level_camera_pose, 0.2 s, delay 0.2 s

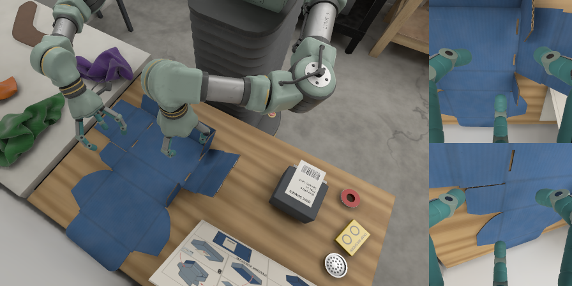R -339 650 337, 24 89 -38, 48 -45 -75, 92, tips 0 -54 146, 46 27 146, -47 27 146. L -95 586 289, -1 100 0, 100 1 -4, 80, tips 0 52 147, 40 -23 146, -40 -23 146. Base. Camera 731, -1 90 43, 100 1 0
R415662334524589462548455425092t500500500i500500500m500500500 L476647322499600500600501496080t500500500i500500500m500500500 B500500500

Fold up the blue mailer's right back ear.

R402667337526588459547452426092m501500500 L465662325500600500600500496084t500498500i503498500m496498500
